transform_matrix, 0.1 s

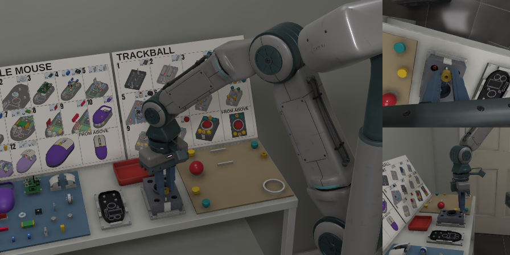R 510 145 900, 0 0 -100, 0 100 0, 17. Camera -543 784 1857, 70 -47 -54, -57 -82 -2
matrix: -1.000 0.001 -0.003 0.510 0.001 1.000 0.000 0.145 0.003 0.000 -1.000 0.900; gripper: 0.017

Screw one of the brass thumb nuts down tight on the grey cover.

matrix: -1.000 0.002 -0.002 0.510 0.002 1.000 0.000 0.145 0.002 0.000 -1.000 0.892; gripper: 0.000
